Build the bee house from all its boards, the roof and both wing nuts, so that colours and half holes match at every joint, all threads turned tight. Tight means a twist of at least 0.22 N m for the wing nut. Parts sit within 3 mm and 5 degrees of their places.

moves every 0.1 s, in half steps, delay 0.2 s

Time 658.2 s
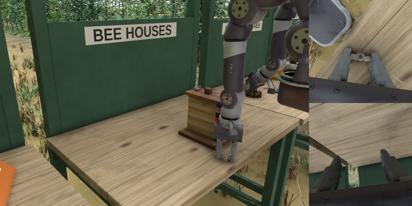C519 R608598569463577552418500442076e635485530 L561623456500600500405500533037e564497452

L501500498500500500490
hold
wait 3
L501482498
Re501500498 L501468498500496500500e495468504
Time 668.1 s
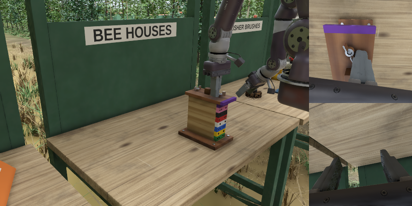C519 R608598569463577552418500442076e636485530 L554575489500600500416500445000e572458459

L538498518
L539498512
L536500491
L530500474
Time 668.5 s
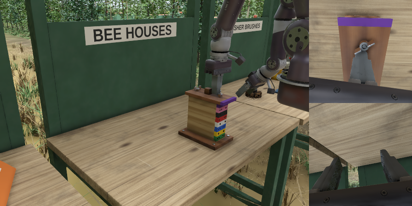C519 R608598569463577553418500442076e636485530 L558575495500600500416500445000e575459462

L527498463
L523498458
L508500460
L489500465
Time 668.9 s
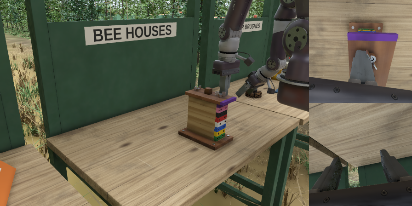C519 R608598569463577552418500442076e636485530 L565575491500600500416500445000e579457460

L474498470
L466500475
L464500490
L464498509
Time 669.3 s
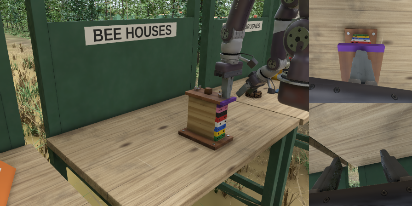C519 R608598569463577552418500442076e636485530 L563575484500600500416500445000e577455456

L469498523
L475498534
L483500539
L496500537
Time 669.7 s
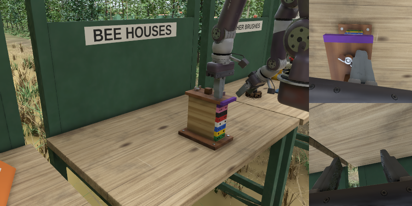C519 R608598569463577552418500442076e636485530 L556575485501600500416500445000e573457457

L515498530
L530498523
L537498516
L539498505
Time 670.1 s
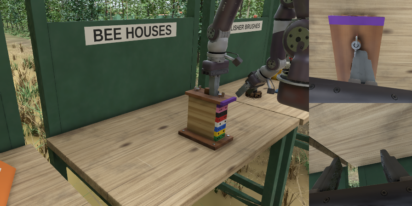C519 R608598569463577552418500442076e636485530 L555576493500600500417500445000e573459461

L536498487
L529500471
L526500462
L521498459
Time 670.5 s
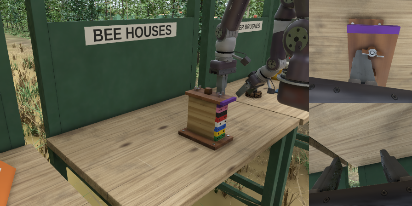C519 R608598569463577552418500442076e636485530 L562575494499600500417499445000e577458462

L502498462
L483500466
L470500472
L465500476
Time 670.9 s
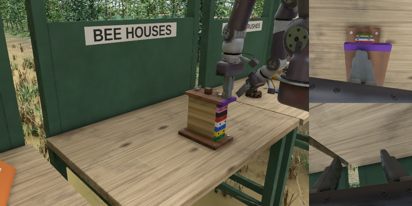C519 R608598569463577552418500442076e636485530 L566576486500600500416500445000e579456458

L464498494
L468498514
L472498527
L476500535
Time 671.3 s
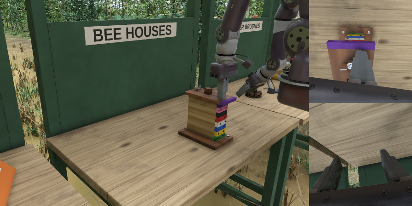C519 R608598569463577552418500442076e636485530 L559576483500600500416501445000e574456456

L487500537
L501498536
L519498530
L530498523
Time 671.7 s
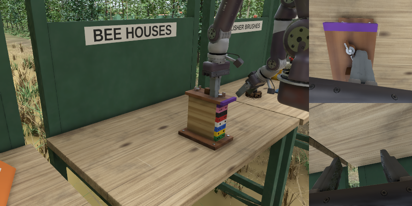C519 R608598569463577552418500442076e636485530 L554576490500600500417500445000e572459460

L537498513
L539498501
L536500482
L529500468
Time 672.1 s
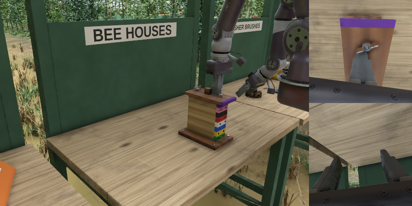C519 R608598569463577552418500442076e636485530 L559576495500600500417500445000e575459462

L523498458
L517498457
L499498464
L479500469
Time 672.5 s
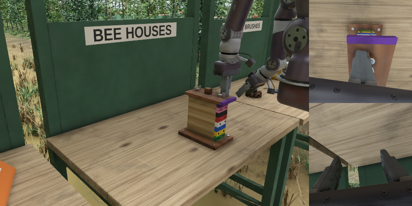C519 R608598569463577552418500442076e636485530 L565576490500600500416500445000e579457460

L468500476
L463500480
L463498499
L470498519
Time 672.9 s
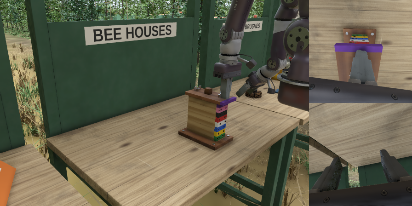C519 R608598569463577552418500442076e636485530 L562576484500600500416500445000e576456456

L474498531
L478500536
L487500541
L503500534
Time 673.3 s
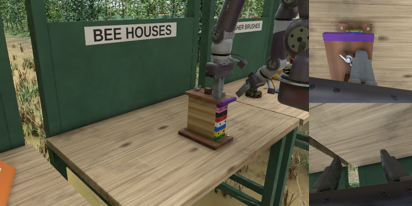C519 R608598569463577553418500442076e636485530 L556576486501600500416500445000e573458458

L507498523
hold
L504496512
hold
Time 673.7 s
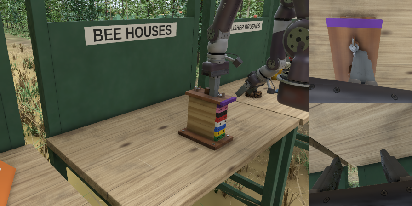C519 R608597568463577553418500442076e636485530 L554576491500600499416500445000e572459461

hold
L503468511503494499500
L503444511503488499524
L516456496502488501500
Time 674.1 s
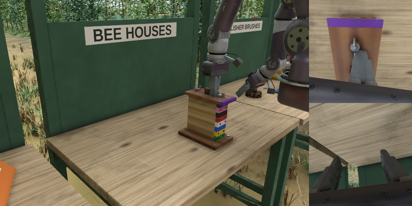C519 R608597568463577553418500442076e636485530 L554576492500600499416499445000e572460461

L527480486502488501500
L529494480501486498500
L522500483501486498500
L513512489500488500500
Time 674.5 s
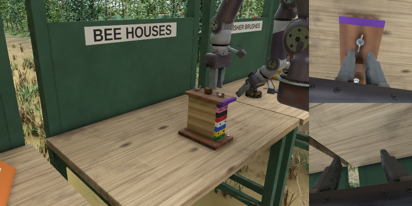C519 R608598569463577552418500442076e636485530 L557569492499600500421500438024e576454457

L506520494500488500500
L504520498
L501514498
L501506498500500500500
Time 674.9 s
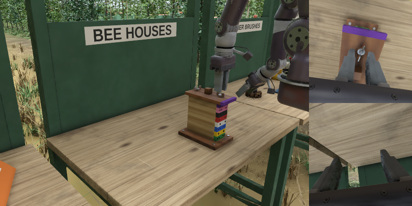C519 R608598569463577552418500442076e636485530 L560571490500600500428500431024e577455457

hold
hold
L501498498500500500494
hold
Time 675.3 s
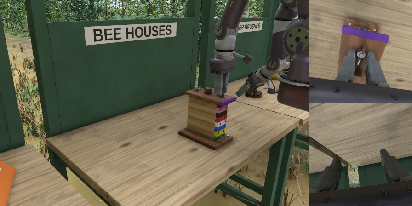C519 R608598569463577552418500442076e636485530 L560573490500600500429500430024e576456458

L501498498500500500494
hold
L501498498500500500496
hold
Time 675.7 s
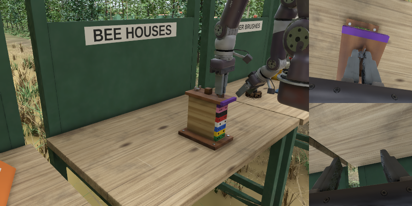C519 R608598569463577552418500442076e636485530 L560573490500600500429500430012e576456458

L503500499500500500497
hold
hold
hold
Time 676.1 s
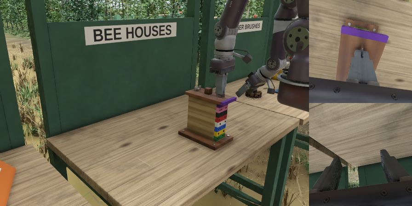C519 R608598569463577552418500442076e636485530 L560573489500600500429500430003e576456458

L502500501502542501497
L502500501502584501500
L502498501500600500500
L500498500500602500504
L500498500500602500500
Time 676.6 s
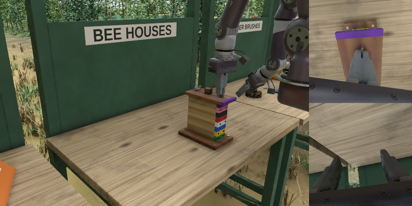C519 R608598569463577552418500442076e636485530 L560573490500600500407500463002e576456458

L500498500502604501500
L500498500501604503500
L498498499501604503500
L498498499502604501500
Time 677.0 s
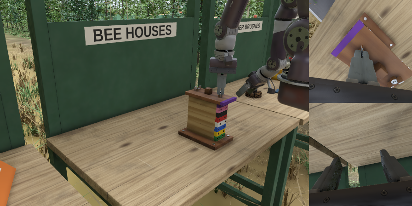C519 R608598569463577552418500442076e636485530 L560573490500600500407500536003e576456458

L497498501500606500504
L497498501501606503500
L497498501501606503504
L496498502502608501500
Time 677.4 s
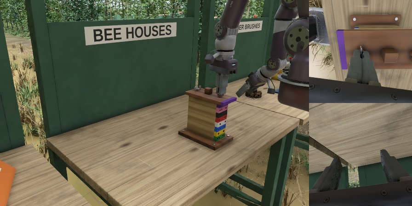C519 R608598569463577552418500442076e636485530 L560573489501600499456501590006e576456458

L496498502502600501504
L496498502503566502500
L496498502503528502504
hold
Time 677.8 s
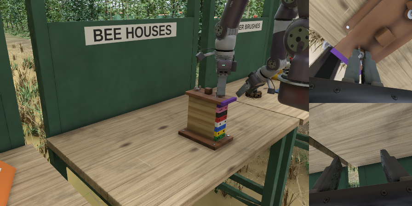C519 R608598569463577552418500442076e636485530 L560573489501600499523501597011e576456458

L496498502501508503504
hold
hold
L498492503502506501516
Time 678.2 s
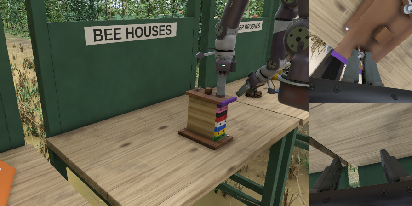C519 R608598569463577552418500442076e636485530 L560573489501600499528500596013e576456458

L498484503
L497468501502502501500
L494454506502496501500
L478468521500484500500
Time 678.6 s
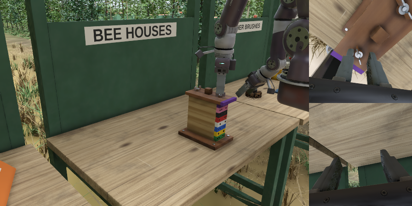C519 R608598569463577552418500442076e636485530 L560571490500600500530500595029e576455457

L461488542500472500500
L452500553498466499497
L449500553500466500500
L452498548502466501500
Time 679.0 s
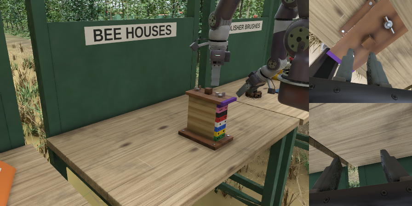C519 R608598569463577552418500442076e636485530 L554565497500600500515500599029e576454457

L457496544502468501500
L468496534501476503500
L478498524501478503500
L491500511502450501500
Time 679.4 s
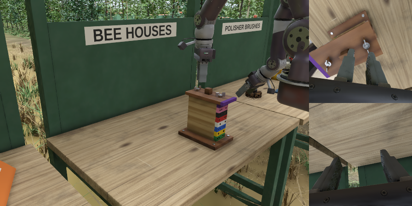C519 R608598569463577552418500442076e636485530 L543565508501600500490500600026e569459464

L498498503502418501500
L501498498500402500500
L501498498501400498500
L501498498501400498500
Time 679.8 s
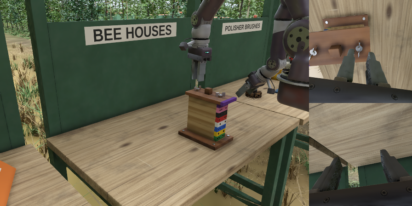C519 R608598569463577552418500442076e636485530 L541565510500600500447500585026e568461466

L502498497500400500500
L502498497500400500500
L501498498500400500500
L501498498500400500500
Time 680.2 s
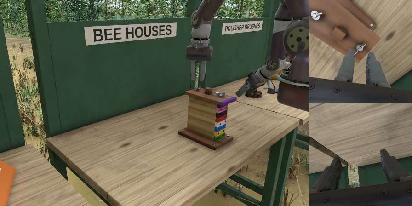C519 R608598569463577552418500442076e636485530 L541565510500600500403500525026e568461466

L501500498501400498500
L501500498501402498500
L501498498500402500500
L501498498500400500500
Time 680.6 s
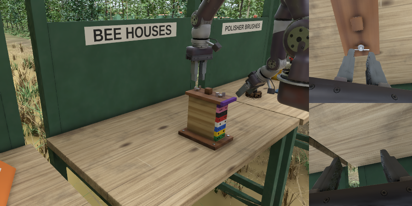C519 R608598569463577552418500442076e636485530 L541565510500600500413500451026e568461466

L501498498500400500500
L501498498501400498500
L501498498501400498500
L501498498500400500500
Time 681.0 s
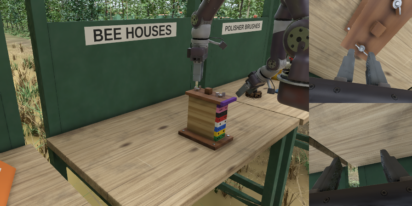C519 R608598569463577552418500442076e636485530 L541565510500600500471500404026e568461466

L501498498500400500500
L502498497500400500500
L502498497500408500500
L501498498500444500500
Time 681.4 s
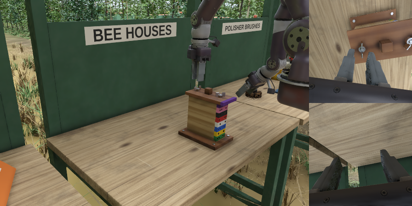C519 R608598569463577552418500442076e636485530 L541565510500600500546500411026e568461466

hold
L501498498502498501500
hold
L501498498500500500500
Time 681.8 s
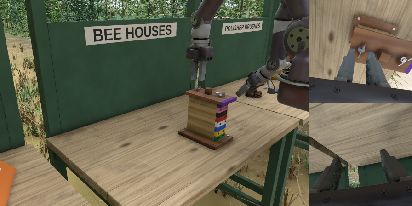C519 R608598569463577552418500442076e636485530 L541565510500600500573500432026e568461466

hold
hold
L501502498500506500500
L502506497500510500500
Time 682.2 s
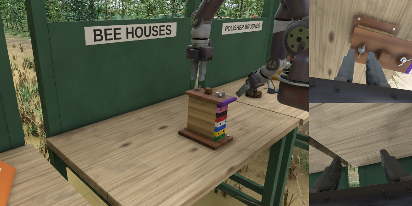C519 R608598569463577552418500442076e636485530 L541565510500600500573500432026e568461466

L503512495500518500500
L501516494500524500500
L500516496500524500500
L502516497502520501500
